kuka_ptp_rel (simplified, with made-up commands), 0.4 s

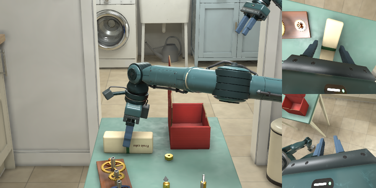R joints 80 68 -36 105 -71 96 -10, 432 -286 250, 37 50 -78, 81 -59 0, 31. L joints 114 50 -122 73 -79 74 44, 578 395 47, 19 8 -98, 41 -91 1, 71. Torso joints 283. Base. Camera -37 1458 642, 44 -83 -35, -88 -47 -1

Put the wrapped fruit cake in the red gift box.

L: GRIP(64.8)
